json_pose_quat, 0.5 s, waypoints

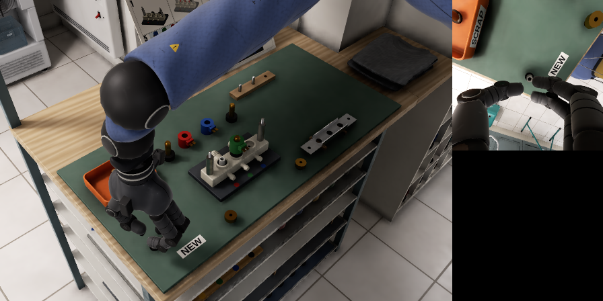R 703 256 54, -3 -1 -100, -95 -31 3, 13, tips 0 -18 158, 15 17 160, -15 17 160. Base. Camera 297 534 785, 44 -53 -72, -75 -66 4
{"arm": {"position": [0.703, 0.256, 0.054], "rotation": [0.015, 0.810, -0.586, -0.008], "gripper": 0.013, "thumb": [0.000, -0.018, 0.158], "index": [0.015, 0.017, 0.160], "middle": [-0.015, 0.017, 0.160]}, "base": [0.000, 0.000, 0.000]}

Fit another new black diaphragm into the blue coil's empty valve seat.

{"arm": {"position": [0.697, 0.257, 0.019], "rotation": [0.015, 0.807, -0.591, -0.009], "gripper": 0.011, "thumb": [0.000, -0.019, 0.158]}}
